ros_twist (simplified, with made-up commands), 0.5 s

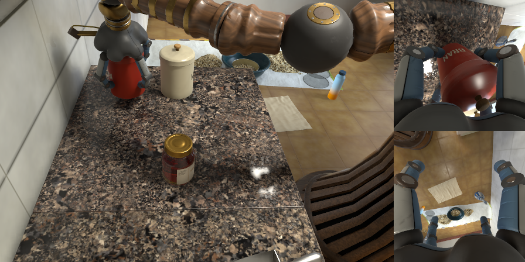R 531 -452 264, 10 0 -100, 71 -70 7, 195, tips 0 -110 179, 109 0 179, 0 109 179, -109 0 179. L 935 138 95, 11 -33 -94, 86 -43 26, 98, tips 0 60 178, 58 0 178, 0 -58 178, -57 -1 178. Camera 628 849 554, 9 -74 -67, -98 -18 6

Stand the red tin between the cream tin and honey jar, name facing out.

right_twist: {linear: {x: -0.001, y: 0.001, z: 0.000}, angular: {x: 0.00, y: 0.00, z: 0.00}}
right_gripper: {position: 0.195}
right_thumb: {thumb_x: 0.000, thumb_y: 0.000, thumb_z: 0.000}
right_index: {index_x: 0.000, index_y: 0.000, index_z: 0.000}
right_middle: {middle_x: 0.000, middle_y: 0.000, middle_z: 0.000}
right_ring: {ring_x: 0.000, ring_y: 0.000, ring_z: 0.000}
left_twist: {linear: {x: -0.038, y: 0.044, z: 0.050}, angular: {x: 0.00, y: -0.01, z: 0.71}}
left_gripper: {position: 0.083}
left_thumb: {thumb_x: 0.000, thumb_y: 0.000, thumb_z: 0.000}
left_index: {index_x: 0.000, index_y: 0.000, index_z: 0.000}
left_middle: {middle_x: 0.000, middle_y: 0.000, middle_z: 0.000}
left_ring: {ring_x: 0.000, ring_y: 0.000, ring_z: 0.000}
